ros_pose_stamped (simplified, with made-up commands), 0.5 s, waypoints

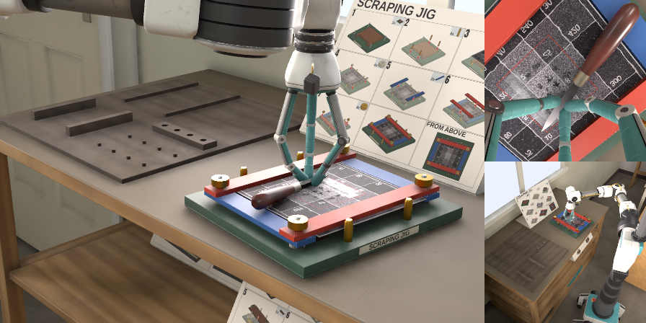R 481 -483 50, -3 0 -100, 8 100 0, 4, tips 0 -13 199, 2 4 198, -7 4 198. Base. Camera -529 -984 508, 79 49 -36, 52 -85 0
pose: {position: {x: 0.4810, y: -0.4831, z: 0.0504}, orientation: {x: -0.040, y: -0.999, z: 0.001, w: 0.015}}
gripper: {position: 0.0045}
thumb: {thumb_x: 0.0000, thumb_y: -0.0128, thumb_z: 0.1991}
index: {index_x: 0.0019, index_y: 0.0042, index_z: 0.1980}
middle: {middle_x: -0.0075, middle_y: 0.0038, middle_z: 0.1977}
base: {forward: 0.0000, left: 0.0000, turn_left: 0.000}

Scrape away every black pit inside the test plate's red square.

pose: {position: {x: 0.4657, y: -0.5229, z: 0.0470}, orientation: {x: -0.214, y: -0.977, z: -0.005, w: 0.015}}
gripper: {position: 0.0000}
thumb: {thumb_x: 0.0000, thumb_y: -0.0060, thumb_z: 0.1976}
index: {index_x: -0.0026, index_y: -0.0014, index_z: 0.1959}
middle: {middle_x: -0.0022, middle_y: 0.0017, middle_z: 0.1966}
base: {forward: 0.0004, left: 0.0001, turn_left: 0.001}
